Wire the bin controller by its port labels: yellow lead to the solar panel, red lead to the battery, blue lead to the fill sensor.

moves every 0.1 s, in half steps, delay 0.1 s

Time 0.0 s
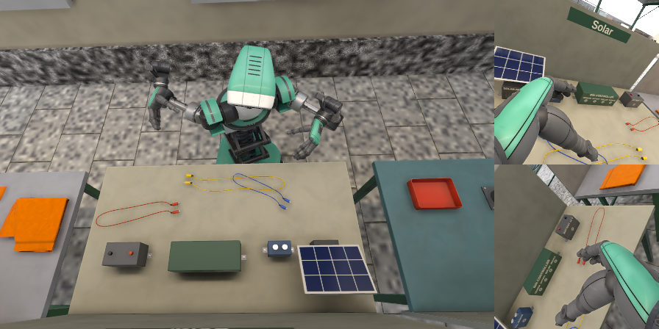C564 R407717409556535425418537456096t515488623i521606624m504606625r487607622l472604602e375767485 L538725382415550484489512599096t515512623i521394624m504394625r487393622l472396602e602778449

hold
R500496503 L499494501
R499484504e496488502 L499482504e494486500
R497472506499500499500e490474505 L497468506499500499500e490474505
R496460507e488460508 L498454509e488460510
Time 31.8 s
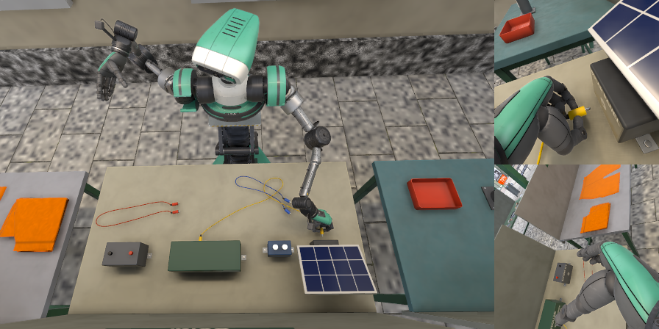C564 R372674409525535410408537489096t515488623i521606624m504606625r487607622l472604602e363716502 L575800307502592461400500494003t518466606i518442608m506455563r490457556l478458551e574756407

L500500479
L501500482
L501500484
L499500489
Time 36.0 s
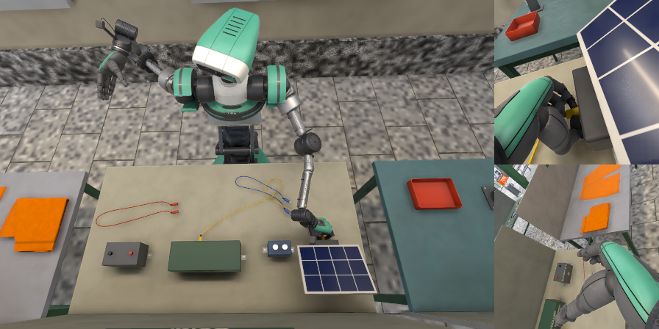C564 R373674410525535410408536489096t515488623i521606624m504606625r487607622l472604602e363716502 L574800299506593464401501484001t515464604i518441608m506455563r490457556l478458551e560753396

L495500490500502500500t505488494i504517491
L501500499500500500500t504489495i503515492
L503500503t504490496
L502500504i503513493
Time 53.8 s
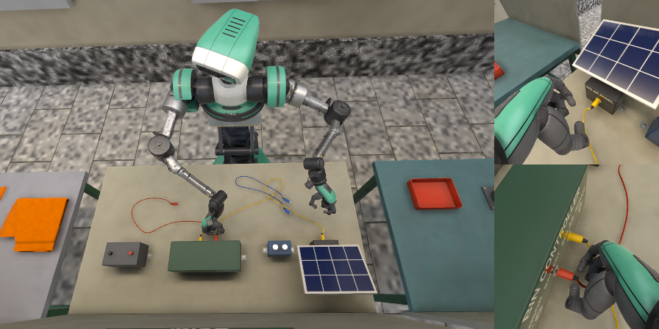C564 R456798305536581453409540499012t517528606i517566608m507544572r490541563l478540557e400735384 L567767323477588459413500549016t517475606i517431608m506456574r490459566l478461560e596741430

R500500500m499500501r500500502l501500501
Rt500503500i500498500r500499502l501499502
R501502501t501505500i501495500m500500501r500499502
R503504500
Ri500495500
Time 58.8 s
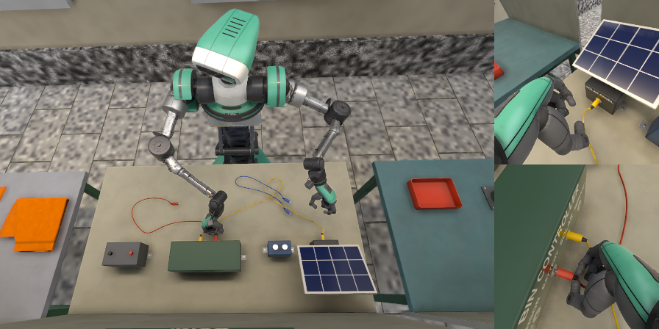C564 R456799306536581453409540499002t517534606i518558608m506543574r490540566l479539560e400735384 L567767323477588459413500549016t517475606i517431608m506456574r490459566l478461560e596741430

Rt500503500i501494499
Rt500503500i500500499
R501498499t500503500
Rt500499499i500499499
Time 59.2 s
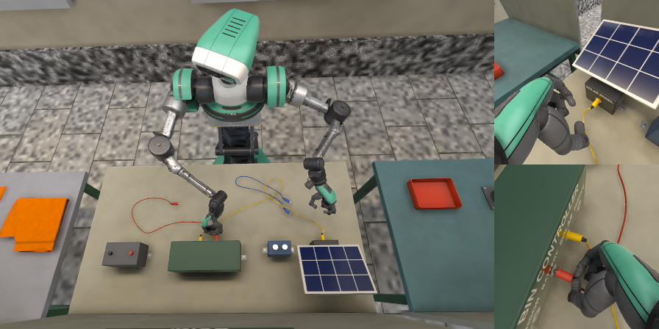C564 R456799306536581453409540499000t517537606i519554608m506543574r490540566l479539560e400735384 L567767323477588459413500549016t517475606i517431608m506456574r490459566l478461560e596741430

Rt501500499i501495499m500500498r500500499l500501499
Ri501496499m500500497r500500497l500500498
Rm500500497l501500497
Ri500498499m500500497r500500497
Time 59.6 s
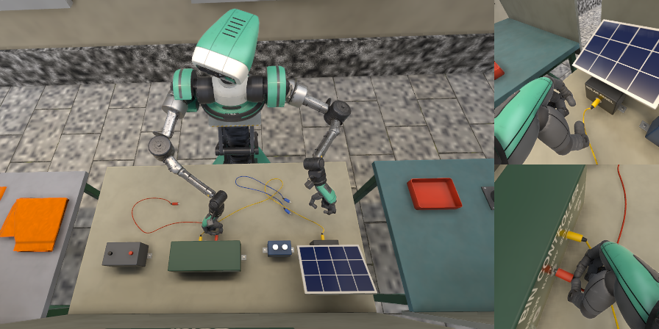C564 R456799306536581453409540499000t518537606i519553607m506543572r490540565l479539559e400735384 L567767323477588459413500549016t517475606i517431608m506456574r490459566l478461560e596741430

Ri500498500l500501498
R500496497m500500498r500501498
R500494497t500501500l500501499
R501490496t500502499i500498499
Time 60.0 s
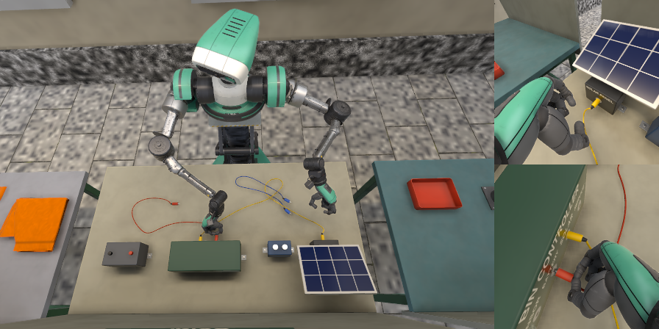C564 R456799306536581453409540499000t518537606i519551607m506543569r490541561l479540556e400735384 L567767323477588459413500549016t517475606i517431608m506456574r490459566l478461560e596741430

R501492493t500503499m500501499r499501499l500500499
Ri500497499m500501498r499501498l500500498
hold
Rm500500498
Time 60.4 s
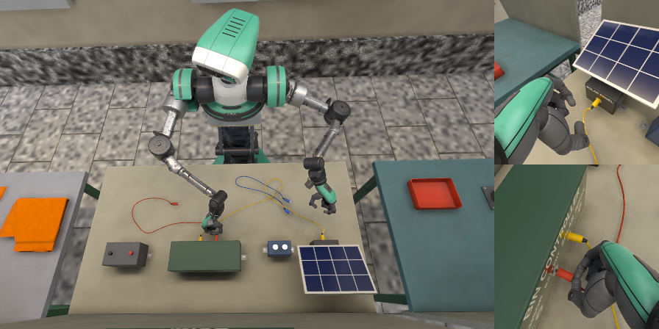C564 R456797305536581453409540499000t518538605i519550607m506544567r490542560l478540554e401734384 L567767323477588459413500549016t517475606i517431608m506456574r490459566l478461560e596741430

Rt500503499r500500499
hold
R497500492m500500501
R495502487r500500501l501500501
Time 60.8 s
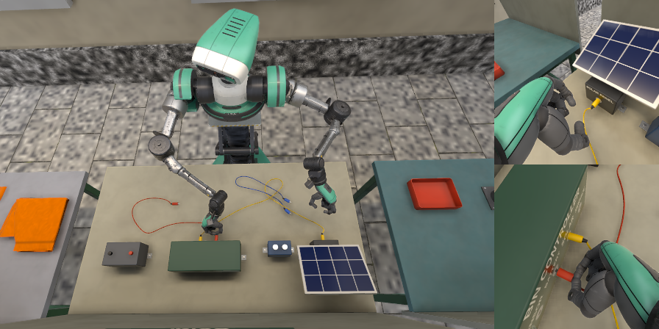C564 R456797305536581453409540499000t518538606i519550607m506544566r490542559l478540553e401734384 L567767323477588459413500549016t517475606i517431608m506456574r490459566l478461560e596741430

R494502483m500500502
R493504480r500500502
Rt501504498i501496498r500500501
Rt501505498r500500499
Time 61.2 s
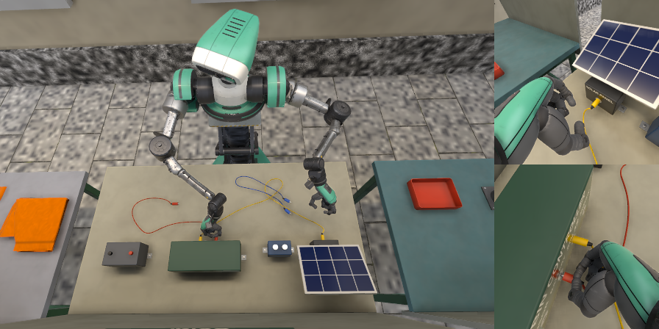C564 R455798302536581453409540499000t518539606i519550607m506544567r490542560l479540554e402734383 L567767323477588459413500549016t517475606i517431608m506456574r490459566l478461560e596741430

Ri501495498m500500499l500500499
Rt501506497i501495497m500500498l500501499
Rr500500499
Rt500502498i499500498m500500501r500500501l500500501
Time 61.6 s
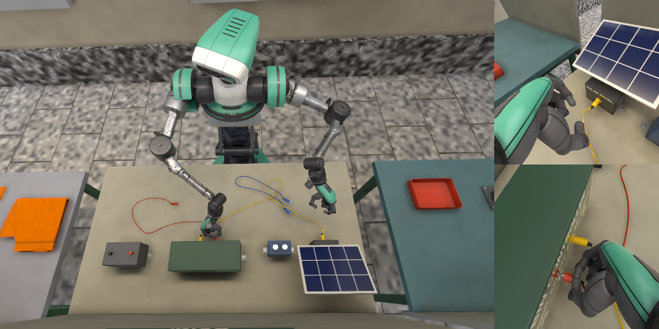C564 R455798303536581453409540499000t518539606i521549607m506544566r490542559l478541553e402734383 L567767323477588459413500549016t517475606i517431608m506456574r490459566l478461560e596741430

Rt499495500i497509500m500499505r500500503l501498503
Rt499490500i497516501m500500506r500500504l500499503
Rt500490501m500501504r500500504
Rt500493501i499508501m500500502r500500502l500500502
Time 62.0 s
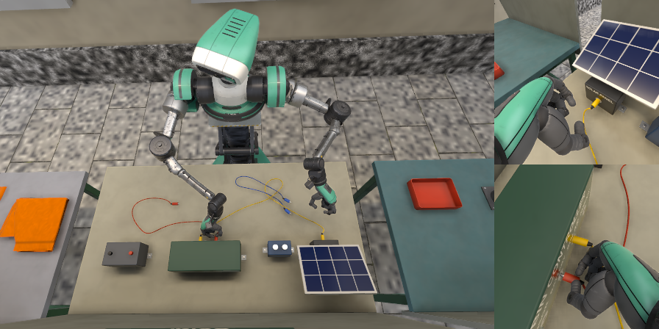C564 R455798303536581453409540499005t517532606i518561607m506544571r490542562l478540556e402734383 L567767323477588459413500549016t517475606i517431608m506456574r490459566l478461560e596741430

R500500503m500500503r500500502
R502500507t500499500l500500502
R503500511r500499501
R503500514r500499501l501500501
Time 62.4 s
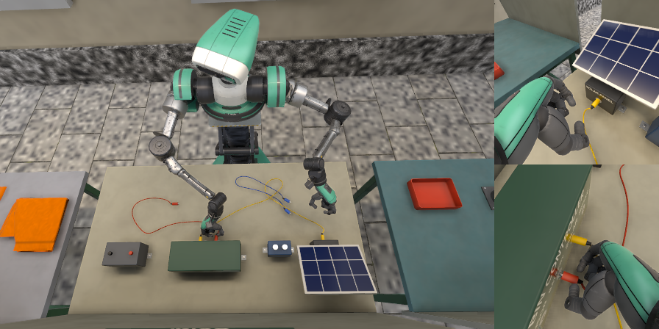C564 R455798303536581453409540499012t517528606i518566608m506544574r490542565l478539558e401734384 L567767323477588459413500549016t517475606i517431608m506456574r490459566l478461560e596741430

R503500514
R502500510r500499501
Rl500500501
hold
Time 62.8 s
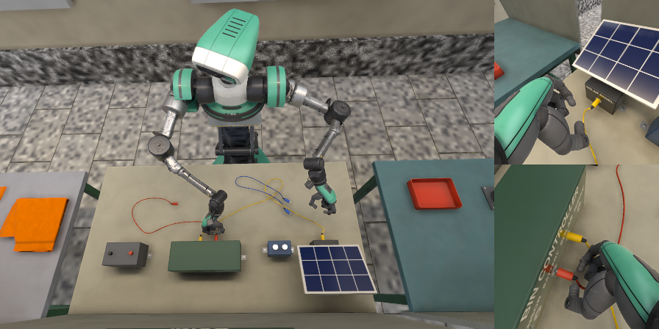C564 R456798306536581453409540499012t518528606i518566608m506544574r490540566l479539559e400735384 L567767323477588459413500549016t517475606i517431608m506456574r490459566l478461560e596741430

hold
R501504499
R501506499t500502500i500497500
R501506499t500505500i500495500
Ri501495500
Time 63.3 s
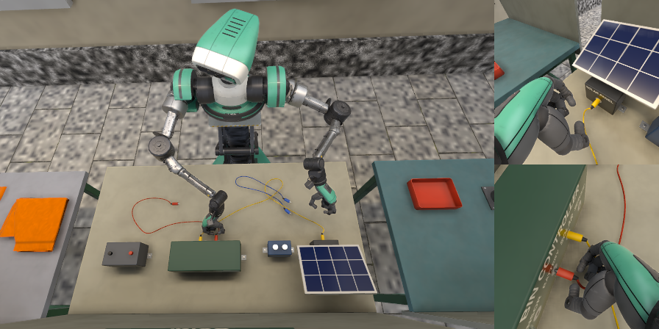C564 R456799306536581453409540499010t518529606i518564608m506544574r490540566l479539560e401735384 L567767323477588459413500549016t517475606i517431608m506456574r490459566l478461560e596741430

Ri501495500
Ri501495500
Rt500501500i500495500
Rt500502500i500500499
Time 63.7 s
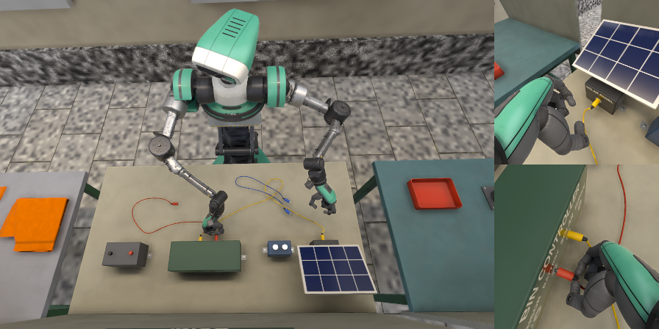C564 R456799306536581453409540499003t518533606i519559609m506544574r490540566l479539560e401735384 L567767323477588459413500549016t517475606i517431608m506456574r490459566l478461560e596741430

Rt500503500
Rt500504500
hold
Rt500503500
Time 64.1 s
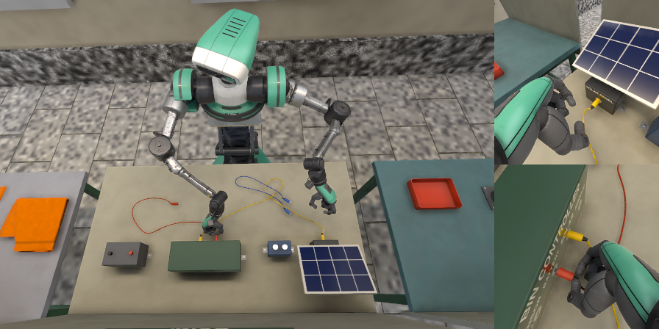C564 R456799305536581453409540499000t518537606i519559607m506544574r490540566l479539560e401735384 L567767323477588459413500549016t517475606i517431608m506456574r490459566l478461560e596741430

hold
Rt500502500
Rt500499499i500499500m500499499r500500499l500500499
Ri500498500m500499497r500500497l500500498
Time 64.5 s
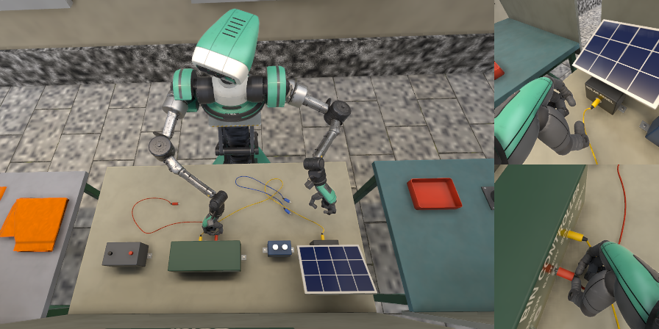C564 R456799305536581453409540499000t517538607i518559607m506544574r490540566l479539560e401735384 L567767323477588459413500549016t517475606i517431608m506456574r490459566l478461560e596741430

Rt500500499i500497499l500500497
Rm500500497r500500497
Rm500500497r500501498l501500498
Rt500501500i500499500r500501498l501501498
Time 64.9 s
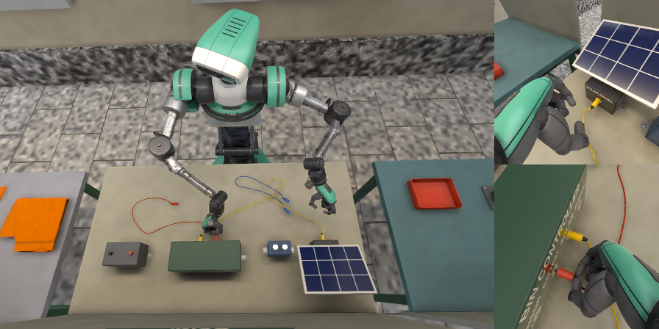C564 R456799305536581453409540499000t518538605i519557607m507543571r490540563l478539557e401735384 L567767323477588459413500549016t517475606i517431608m506456574r490459566l478461560e596741430

Rt500502500i500499500m500500497r500501498
Rt500502499i500498499r500501498l500501498
R499498499t500502499i500498499m500500498r500501498l500500498
R497496494t500501500i500499500m500501498r500501498
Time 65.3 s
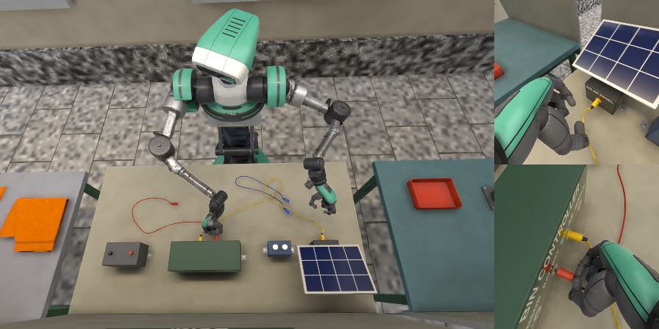C564 R456799305536581453409540499000t517540605i519555606m507543568r490541560l479541555e401735384 L567767323477588459413500549016t517475606i517431608m506456574r490459566l478461560e596741430

R497494492m500501499
R498492487
R497494486i500499500
Rt500501499
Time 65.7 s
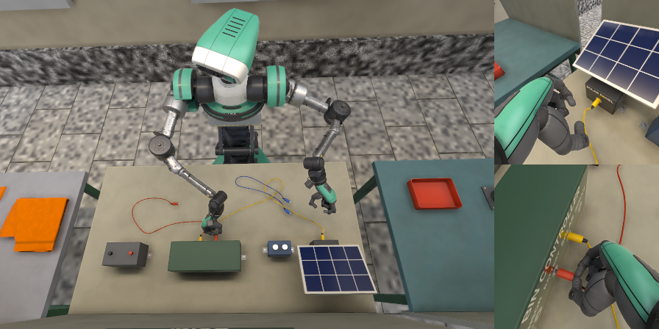C564 R456798305536581453409540499000t517540605i519555606m507544566r490542559l479540553e401735384 L567767323477588459413500549016t517475606i517431608m506456574r490459566l478461560e596741430

Rt500502499i500498500m500500499
hold
Rt501502499
R501500487m500500501
R502500483m500500502r500500501l500500501
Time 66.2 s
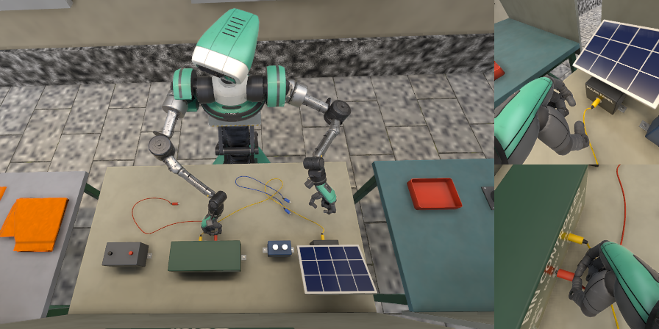C564 R455798305536581453408540499000t517540605i519555606m507544565r490542559l479540553e401735384 L567767323477588459413500549016t517475606i517431608m506456574r490459566l478461560e596741430

R503500479m500500503r500499502
R503500476l500500502
R502500474
Rt500502499i500498500
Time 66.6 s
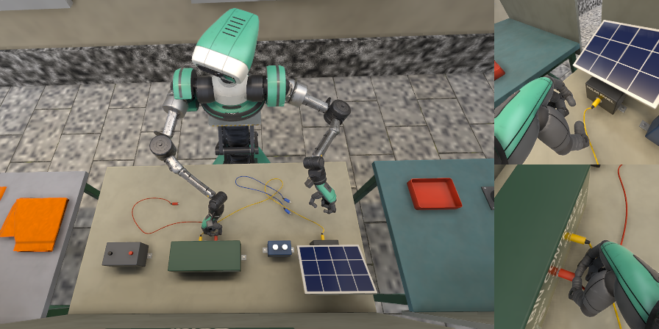C564 R456797303536580452409540499000t518541605i519554606m507544568r490541561l478540555e402735383 L567767324477588459413500549016t517475606i517431608m506456574r490459566l478461560e596741430

Rt500503500i500498500l501500500
Rt500503499i500497499m500500499r499500499
Rt501504499l500500499
Rt500503499l500500499
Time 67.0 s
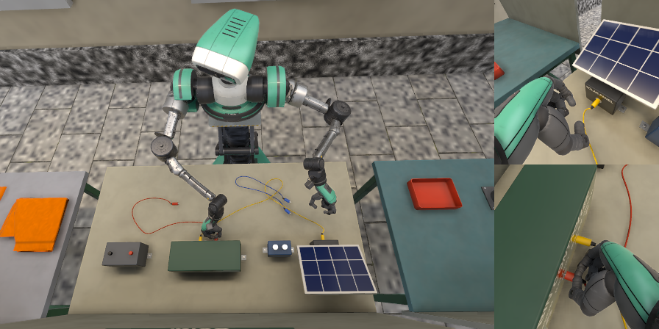C564 R456797301536581453409540499000t518542605i519553606m507544568r490541561l479540555e403735383 L567767323477588459413500549016t517475606i517431608m506456574r490459566l478461560e596741430

R500502500t500497502i500503501m500500502r500500502l500499501
R500500500t499490502i498510502m499501503r500501504l500500503
R500500500t499488502i498512502m499501504r500500504
Rt499488502i498510501m500500502r500500502l500500502
Rt500494501i499506501m500500502r500500502
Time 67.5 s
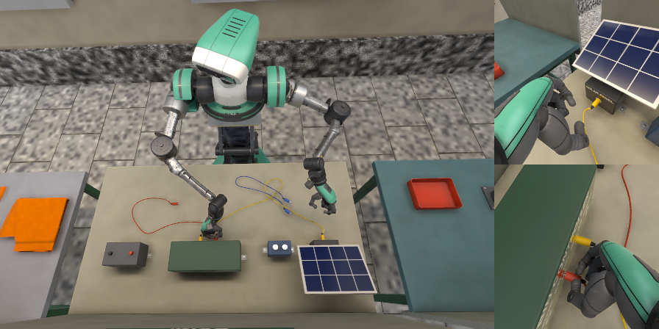C564 R456798301536581453409540499005t517534606i518561607m506545570r490541563l478540557e403735383 L567767323477588459413500549016t517475606i517431608m506456574r490459566l478461560e596741430

R500498503t500498500i500501500m500500502r500500502l501500501
R500500508l501500501
R501500514m500499501r500499501
R499502518m500499501l500499501
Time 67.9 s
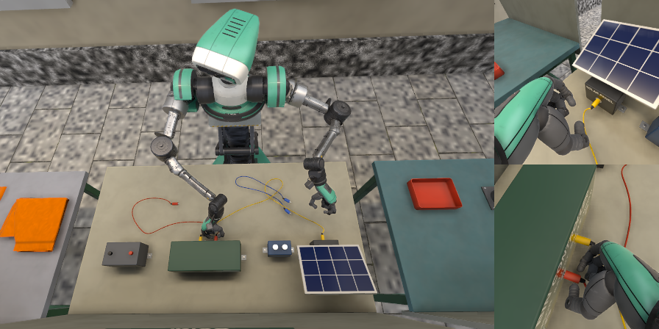C564 R456798302536581453409540499012t517528607i517566608m506545573r490541566l479540559e403735383 L567767323477588459413500549016t517475606i517431608m506456574r490459566l478461560e596741430

R498502514
Rm500500501
R501500501
hold
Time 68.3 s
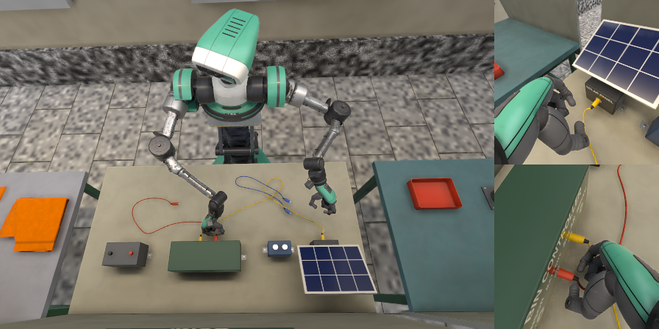C564 R456798305536581453409540499012t517528607i517566608m506544574r490540566l478539560e401735384 L567767323477588459413500549016t517475606i517431608m506456574r490459566l478461560e596741430

hold
Rt500505500i500495500
R501500501
Ri501495500
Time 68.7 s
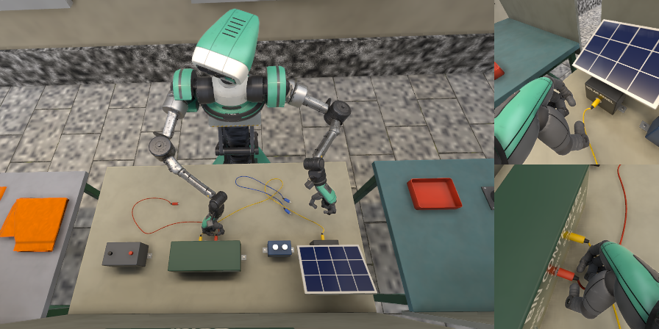C564 R456798304536581453409540499008t517531607i518564608m506544574r490540566l478539560e401735384 L567767323477588459413500549016t517475606i517431608m506456574r490459566l478461560e596741430

Ri501495500
Ri501495500
Rt500502500i500495500
R500498497t500503500i500494500
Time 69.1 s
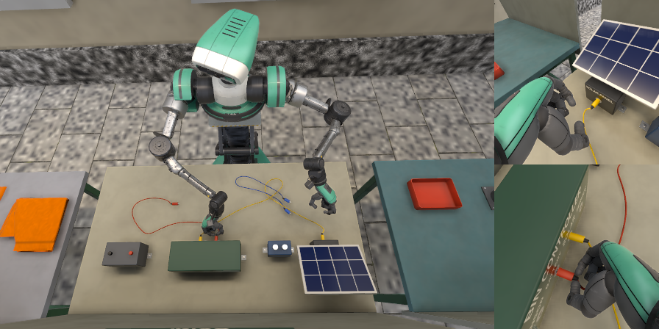C564 R456798305536581453409540499003t517534607i519558608m506544574r490540566l478539560e401735384 L567767323477588459413500549016t517475606i517431608m506456574r490459566l478461560e596741430

R501496496t500503500i500499500
R503496494t500503499
R501496493t500503499
Rt500503500
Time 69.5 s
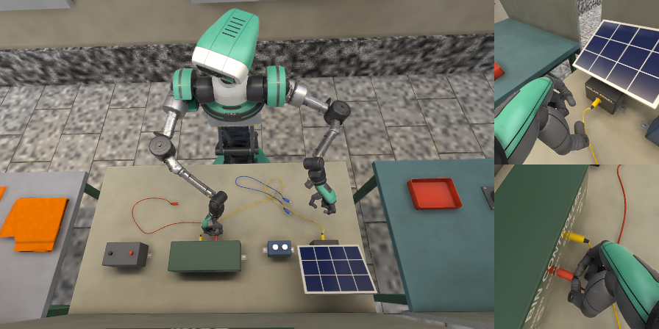C564 R456798305536581453409540499000t517537606i518557608m506544574r490540566l478539560e401735384 L567767323477588459413500549016t517475606i517431608m506456574r490459566l478461560e596741430

Rt500503500
R501498493t500504500
Rt500501500
Rt501501499i501497499m500500499r500500499l501500499
R497500489t501503497i501494497m500500497r500500497l501500498
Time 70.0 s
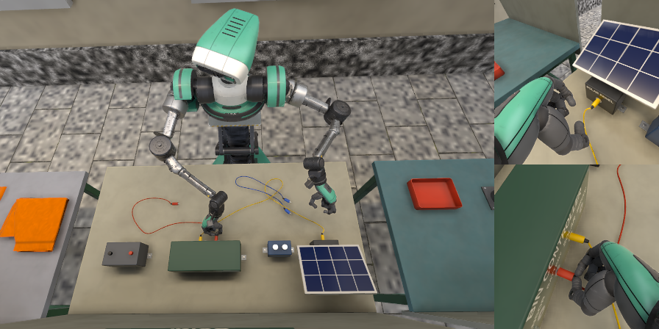C564 R456797305536581453409540499000t517540607i518557608m506544574r490540566l478539560e402735384 L567767323477588459413500549016t517475606i517431608m506456574r490459566l478461560e596741430

R495500485t501506496i501492496l501500497
Rt501507496m500500497r500500497
R499502489500500500500m500500497r500500497l501500497
Rt501505497i501495498m500500497r500500497
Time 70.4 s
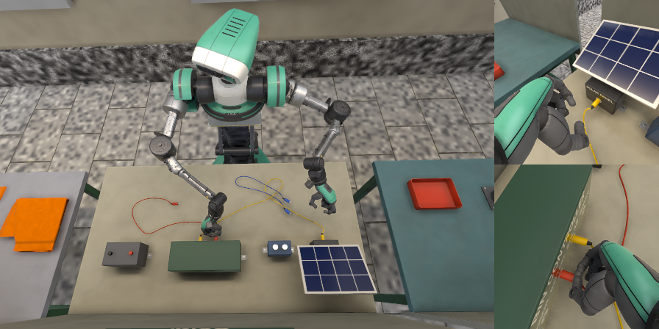C564 R456797303536581453409541499000t518542605i519553606m506544571r490540563l479539556e402735384 L567767323477588459413500549016t517475606i517431608m506456574r490459566l478461560e596741430

Rt501504498i501496499m500500497r500500497l500501498
R499500499t501505498m500500497r500500497l500500498
R498500496i501496498m500500497l500500498
R501502493m500500497r500501498l500501498
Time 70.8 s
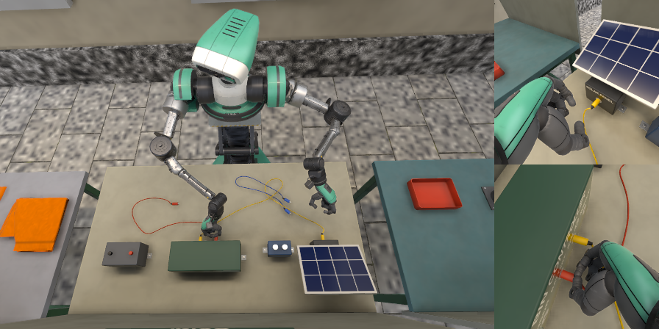C564 R456797303536581453409540499000t517542605i520553606m506544567r490540559l479539553e402735383 L567767323477588459413500549016t517475606i517431608m506456574r490459566l478461560e596741430

R501502493m500500497r500501498
Rm500501498l500501499
Rm500501498r500501499l500501499
Ri500496499l500501499
Rt501504498
R500502500t501500500i499500500m500499503r500500501l500500501
